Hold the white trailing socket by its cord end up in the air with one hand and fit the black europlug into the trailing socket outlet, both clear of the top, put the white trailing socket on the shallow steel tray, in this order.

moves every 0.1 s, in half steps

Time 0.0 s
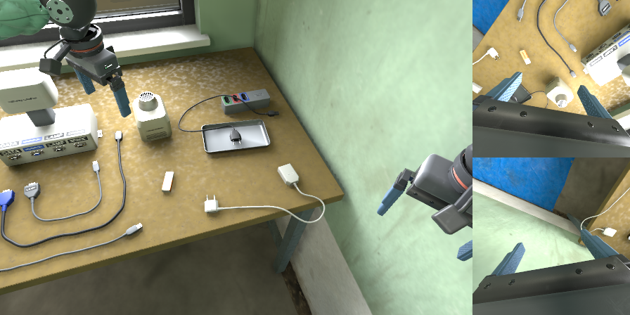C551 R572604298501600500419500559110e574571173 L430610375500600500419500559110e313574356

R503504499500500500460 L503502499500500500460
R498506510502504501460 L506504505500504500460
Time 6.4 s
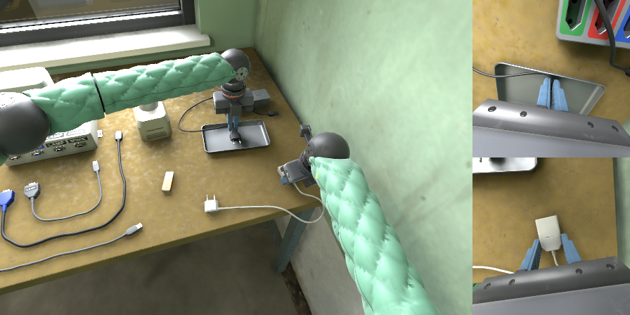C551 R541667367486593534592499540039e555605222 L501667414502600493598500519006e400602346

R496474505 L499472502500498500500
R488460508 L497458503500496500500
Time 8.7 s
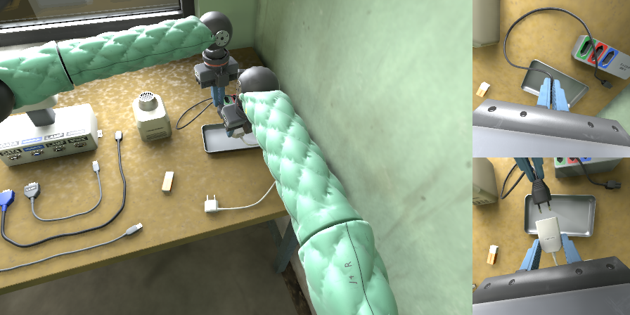C551 R503646390484593534590500543039e538593246 L489646417503600494590500544006e385591353

L507502494491504496500
L510502489486504496500
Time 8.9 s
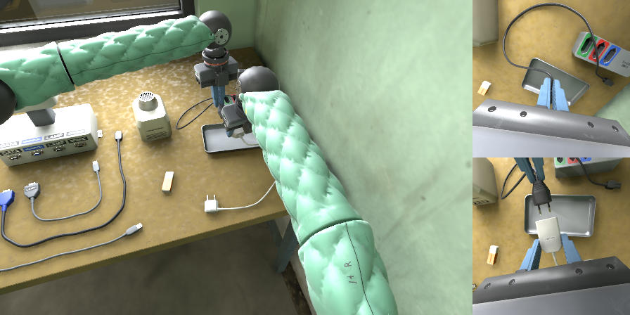C551 R503646390484593534590500543039e538593246 L490646416505599490591500542006e386592353

L513502486485504495500
L513504482486502496500
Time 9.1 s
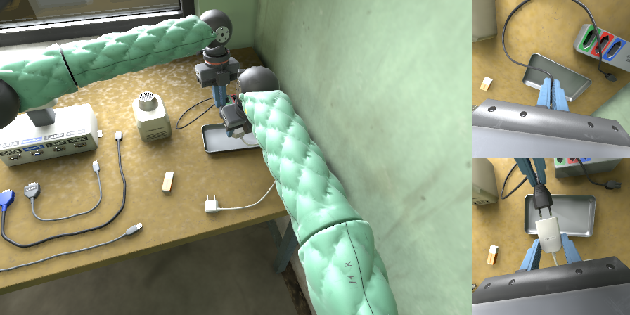C551 R503646390484593534590500543039e538593246 L491646415507598484591500541006e387592352

L512504479
L513504477498500499500
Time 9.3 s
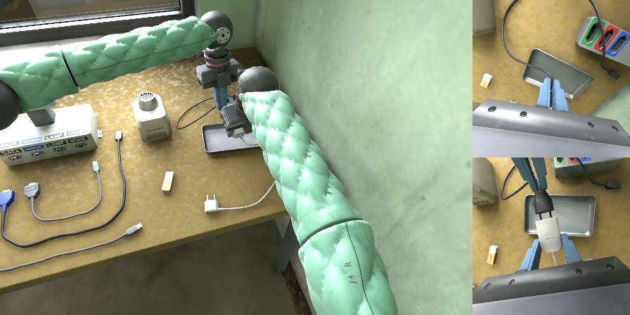C551 R503646390484593534590500543039e538593246 L492646413507598482591501541006e387593352

L512504479
R503504499 L510504483
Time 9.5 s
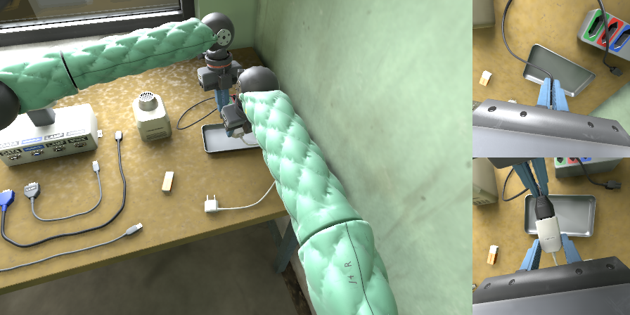C551 R503646390484593534590500543039e538593246 L493645410507598482591500541006e386594352

L511504485
L510504489
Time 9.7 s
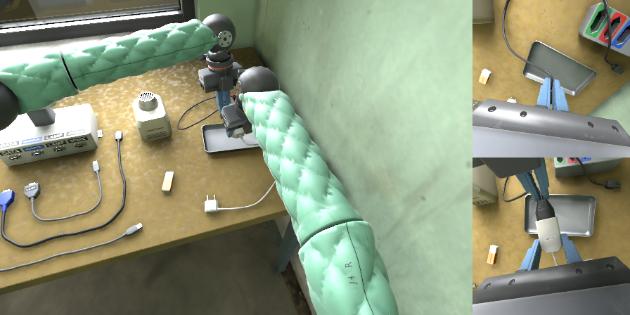C551 R503646390484593534590500543039e539593246 L494645409508598482591500541006e386594352

L508504493
hold
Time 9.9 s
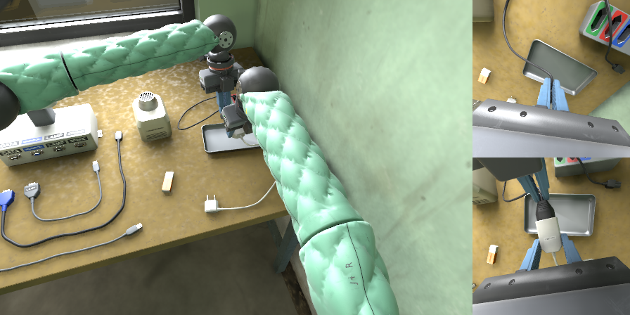C551 R503646389484593533590500543039e539593246 L494645408507598483591500541006e386594352

hold
hold
L508504493e476496509
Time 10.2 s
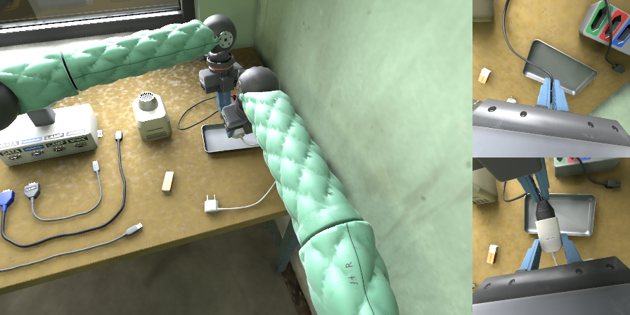C551 R503646389484593533590500543039e539593246 L494646408507598483591500541006e386594352

L511504485496500498500e476498509
L515504478495502497500e474504508
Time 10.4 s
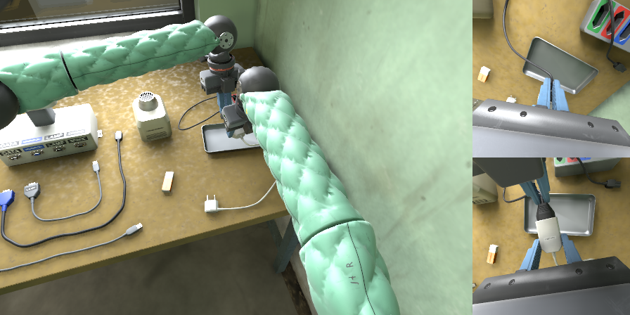C551 R503645389484593533590500543039e539592246 L495645407508598482591500541006e386593352

L514504475495502497500e472506509
L516506474495500497500e472506509
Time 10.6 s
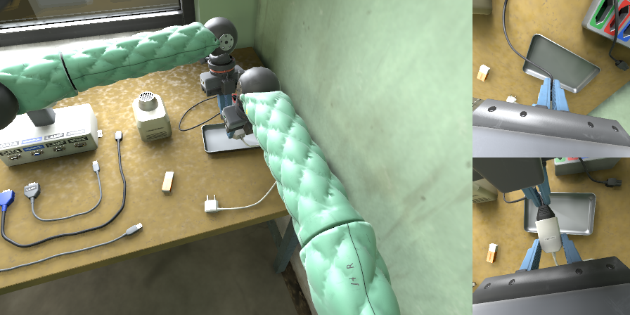C551 R503646389484593532590500543039e539593245 L495646405508598481591500542006e386594352

L518502471
L516502474494502499500
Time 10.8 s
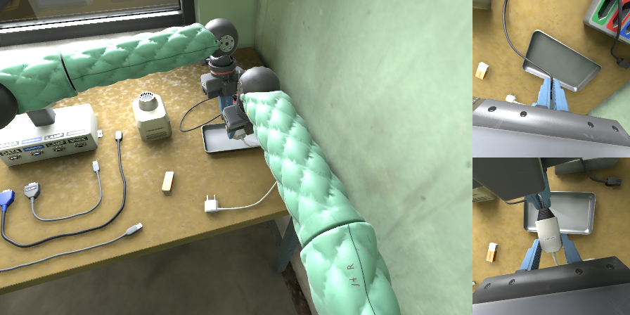C551 R503646388484593532590500544039e539593245 L496646404509598481591500542006e385594353

R498504510504500502500 L512502484
L507504494496504498500
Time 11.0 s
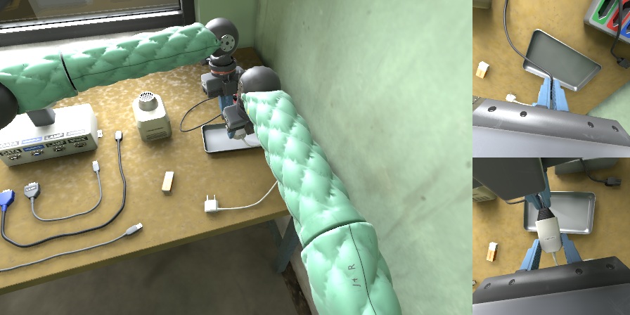C551 R504645388484593532590500544039e539593245 L496646404508598481591500542006e386594353

R494506513 L502504505500504500500
L499502511502502501500
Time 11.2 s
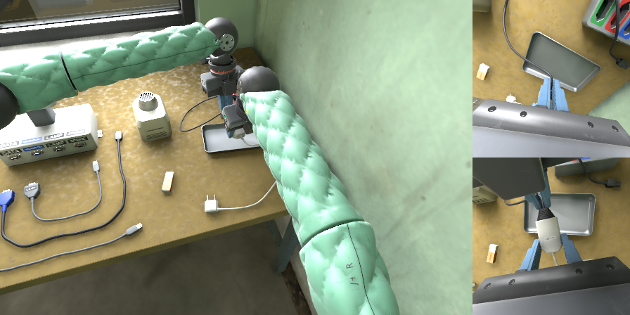C551 R503646389484593533590500543039e539593246 L495646405508598482591500541006e386594353

L497502512
L498504508501500503500
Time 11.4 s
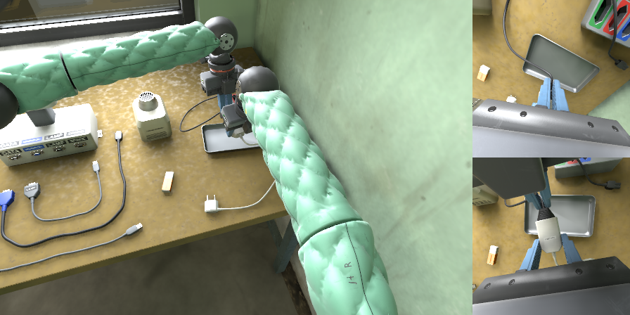C551 R502645390484593534590500543039e538593246 L495646406508598482591500541006e386593353

L501504507
hold
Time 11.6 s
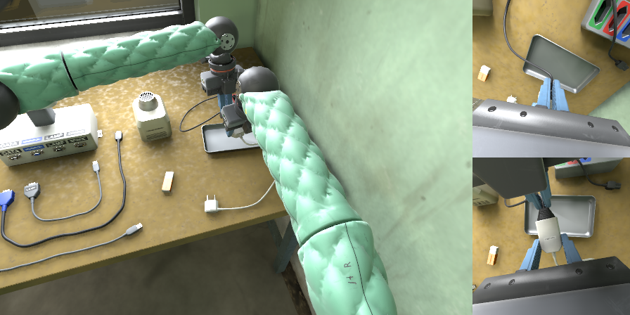C551 R503646390484593534590500543039e538593246 L495646406507598482591501541006e386593352

R503504497
L500504504500500500534
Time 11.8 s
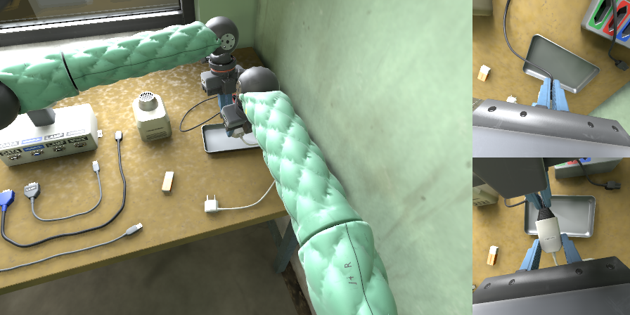C551 R503646390484593534590500543039e538593246 L495646406507598482591501541006e386593352

hold
hold
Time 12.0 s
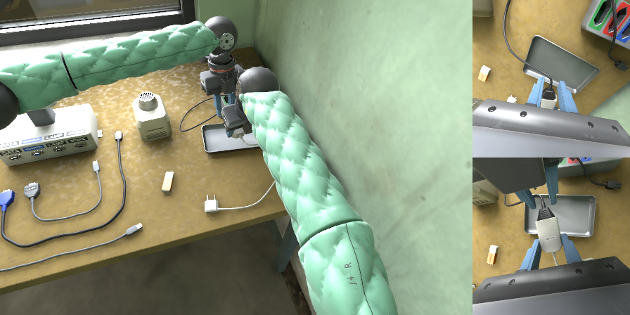C551 R503646390484593534590500543039e538593246 L495646406507598482591501541038e386593352

hold
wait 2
L504502502
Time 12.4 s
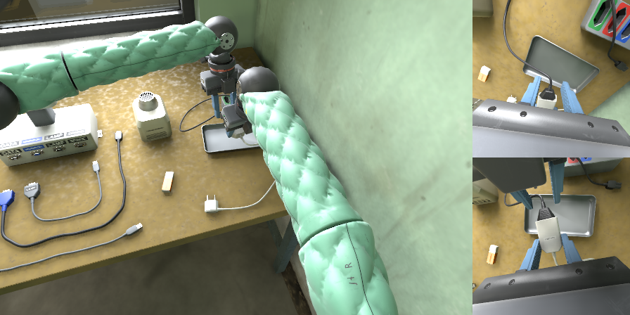C551 R503646390484593534590500543039e539593246 L495646406507598482591501541040e386593352

L503500503
R502504501 L500494504
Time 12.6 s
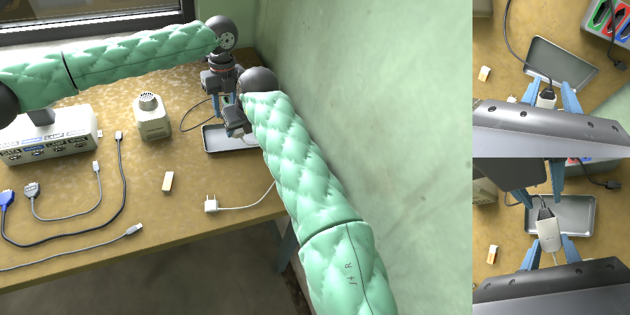C551 R503646390484593534590500543039e539593246 L495645407507598482591501541040e387593352

R501506507499494502500 L492484512
R500510513498488499500 L485474522
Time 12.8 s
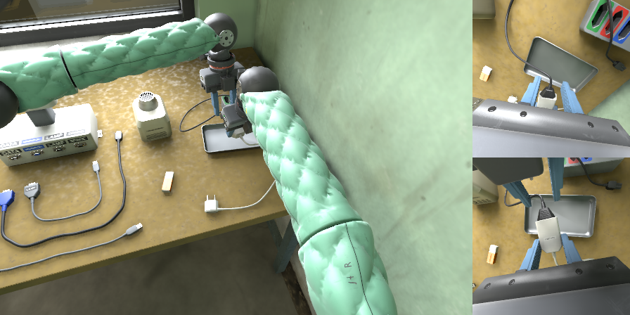C551 R503646390483593533589500545039e538593246 L494643408507598482591501541040e386592352

R500518524498476499500 L474466537
R499526535498466499500 L466460546
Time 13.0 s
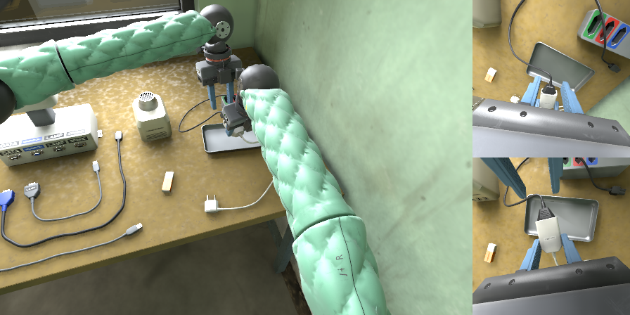C551 R502647392481593531585500552039e535595249 L491640411507598482591501541040e385591353

R498532539498460499500 L458454553e467470513
R497536536499458497500 L455456554e468468512
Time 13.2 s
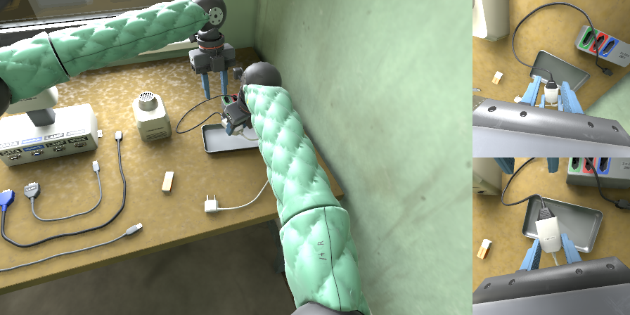C551 R502649396478593528579501561039e529597255 L488636415507598482591501541040e384588353

R499536530500456500500 L456454552e471472511
R498542523500458500500 L462464544e473480510
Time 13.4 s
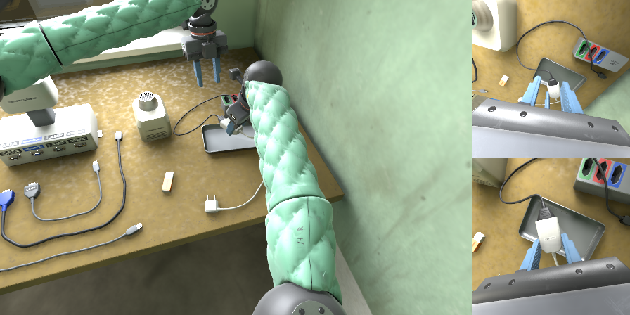C551 R501653400473594522565501576039e522600260 L481629422507598482591501541040e383584353

R501546518500462500500 L473474534
R500542515502468501500 L485482522
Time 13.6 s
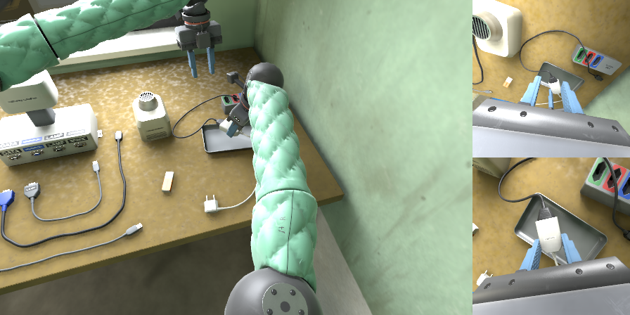C551 R501657402470594519556501583039e515601265 L479626425507598481591501541040e383582354

R500548509501478503500 L493498510
R502538505500490500500
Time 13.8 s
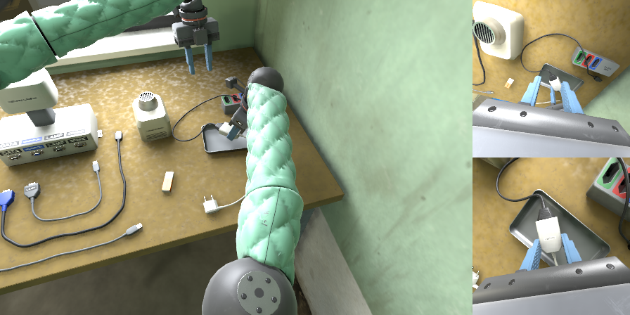C551 R501662403467593516546501589039e509603268 L477624427507598482591501541040e383582354

R502530501500496500500
R501524498
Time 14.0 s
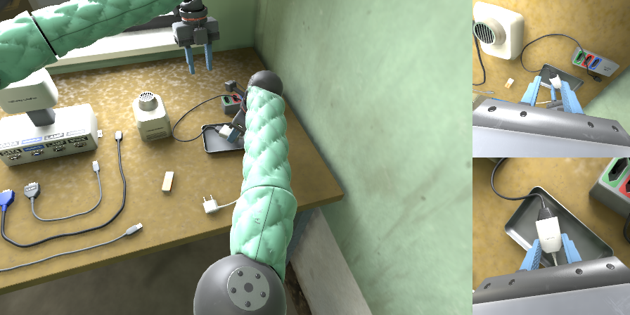C551 R501665404467593515544501590039e506605269 L477624427507598482591501541040e383582353

R503518499 L502504501
R503514499
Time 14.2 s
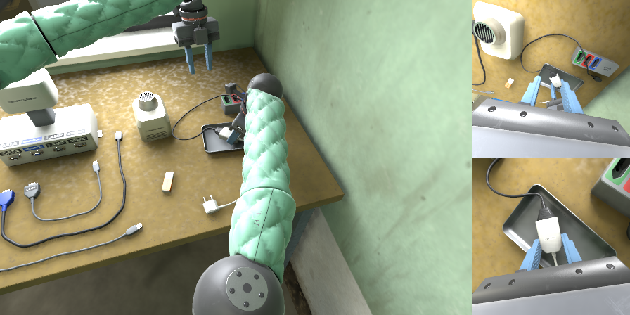C551 R501667404467593515544501590039e506605270 L477624427507598482591501541040e383582354

hold
hold
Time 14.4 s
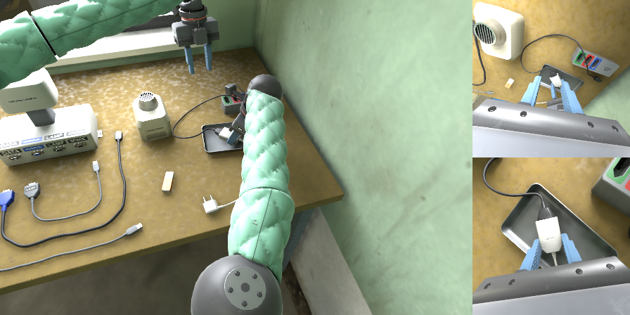C551 R501667404467593515544501590039e506606270 L477624427507598482591501541040e383582354

hold
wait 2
R502504496
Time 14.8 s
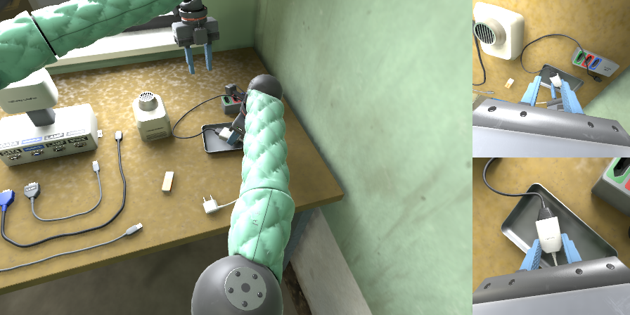C551 R501667404467593515544501590039e506606270 L477624427507598482591501541040e383582354

hold
hold
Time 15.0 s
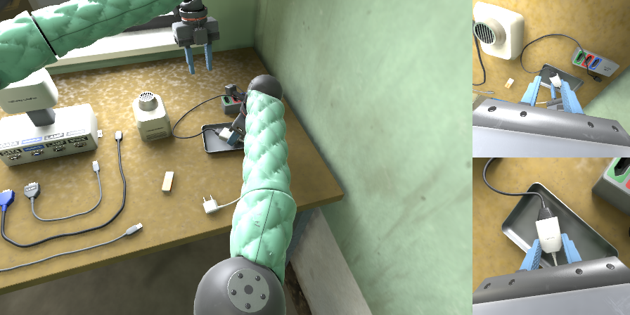C551 R501667403467593515544501590039e507606269 L477624427507598482591501541040e383582354

hold
R501504498500500500519
hold
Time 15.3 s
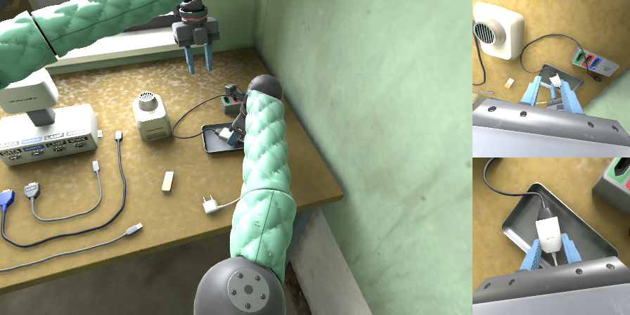C551 R501667403467593515544501590039e507606269 L477624427507598482591501541040e383582354

R503504499
hold
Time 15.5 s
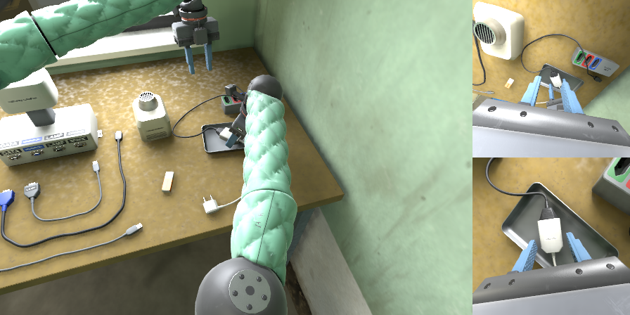C551 R501667403467593515544501590058e507606269 L477624427507598482591501541040e383582354

hold
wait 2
R503500499
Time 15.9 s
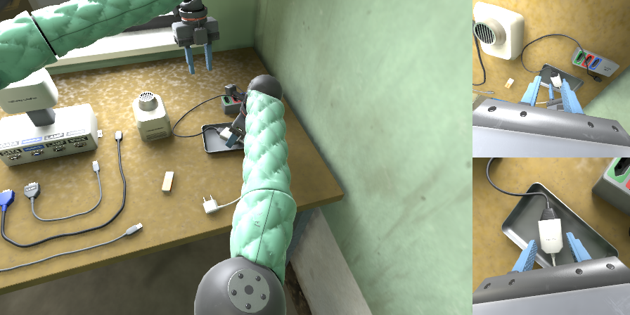C551 R501667403467593515544501590058e507606269 L477624427507598482591501541040e383582354

R503492499
R503476497
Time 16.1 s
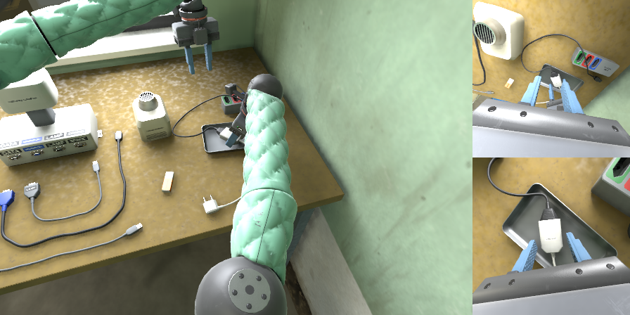C551 R501666403467593515544501590058e507605269 L477624427507598482591501541040e383582354

R505460494
R513442486
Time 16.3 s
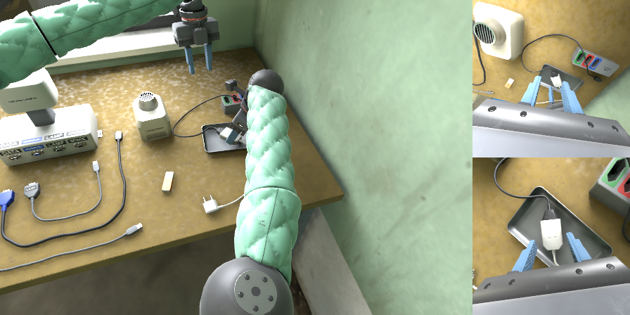C551 R501662403467593515544501590058e510603268 L477624427507598482591501541040e383582354

R522430477
R530424468
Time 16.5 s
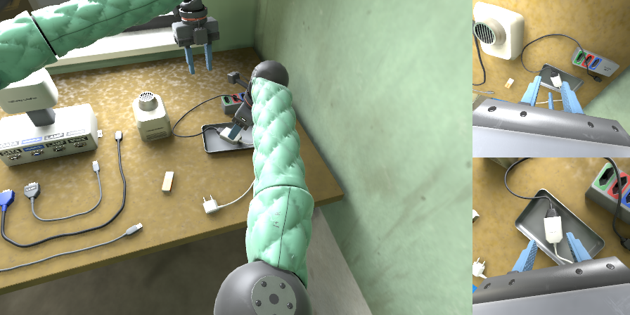C551 R503654400467593515544501590058e515599265 L477624427507598482591501541040e383582354

R531426466
R525442474
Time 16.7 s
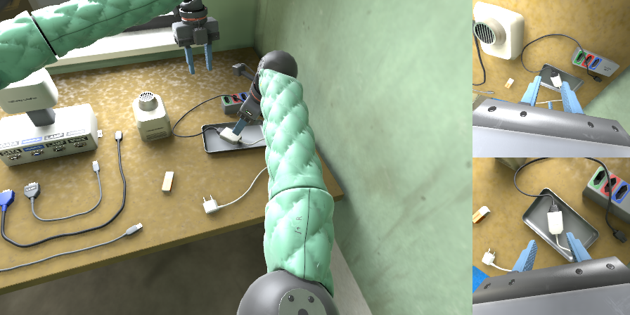C551 R506647398468593516544500590058e521596261 L477624427507598482591501541040e383582354

R517462483
R508484493
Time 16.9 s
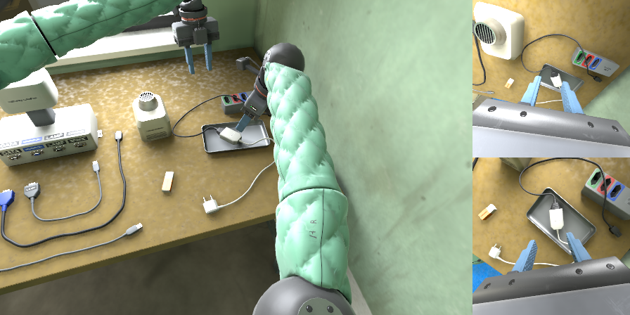C551 R508641395467593515544501590058e524593259 L477624427507598482591501541040e383582354

hold
R503506499
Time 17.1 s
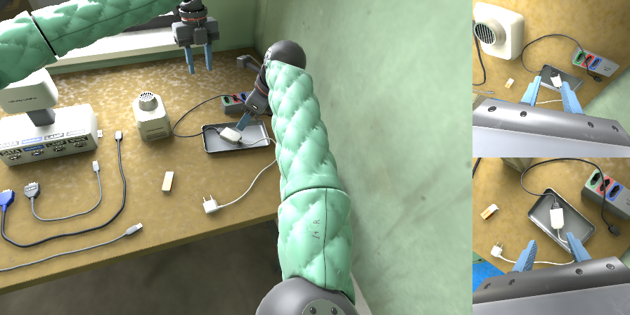C551 R508640395467593515544501590058e524593259 L477624427507598482591501541040e383582354

hold
hold
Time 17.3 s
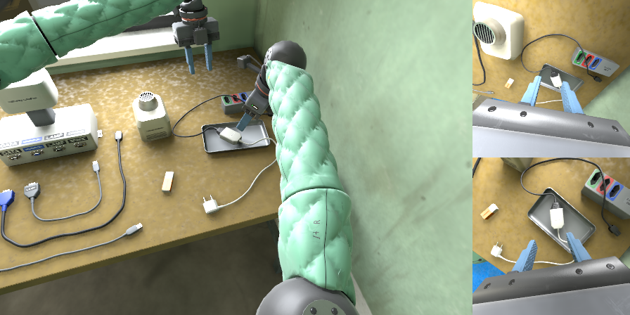C551 R508640394467593515544501590058e524593258 L477624427507598482591501541040e383582354

hold
R503504499
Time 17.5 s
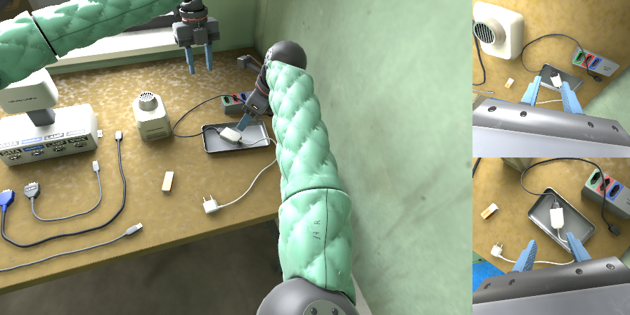C551 R508640394467593515544501590058e524593258 L477624427507598482591501541040e383582354

hold
hold
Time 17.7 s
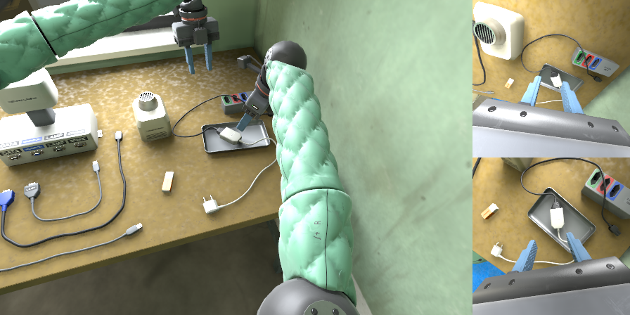C551 R508640394467593515544501590058e525593258 L477624427507598482591501541040e383582354

hold
hold
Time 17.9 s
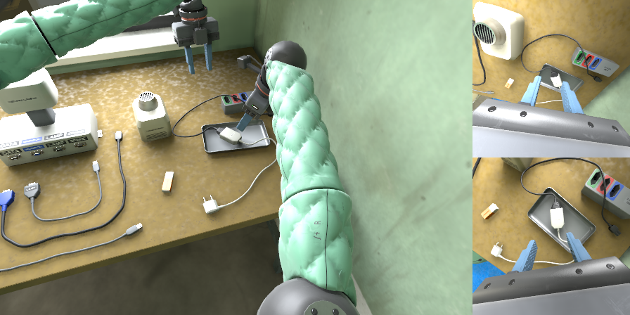C551 R508640394467593515544501590058e525593258 L477624427507598482591501541040e383582354

done
